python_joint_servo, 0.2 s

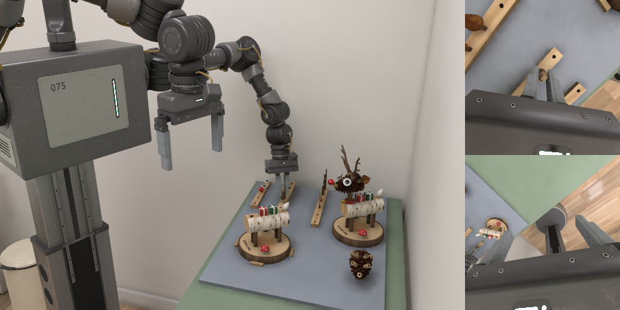R joints 142 -11 -137 83 -34 57 -169, 528 5 1352, 0 0 -100, 0 -100 0, 110. L joints 73 98 -130 94 -19 10 -127, 230 645 927, 26 -16 -95, -54 -84 0, 15. Torso joints 922. Base. Camera 1122 -469 1662, -66 64 -38, 70 71 -2
right.servo_j([2.480, -0.185, -2.398, 1.454, -0.597, 0.988, -2.951])
right.gripper.move(0.110)
left.servo_j([1.268, 1.712, -2.272, 1.642, -0.324, 0.170, -2.223])
left.gripper.move(0.015)
torso.move(0.922)
base.move(0.000, 0.000, 0.000)

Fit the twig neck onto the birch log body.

right.servo_j([2.481, -0.184, -2.400, 1.453, -0.595, 0.990, -2.951])
left.servo_j([1.197, 1.783, -2.040, 1.758, -0.508, 0.130, -2.283])
left.gripper.move(0.010)
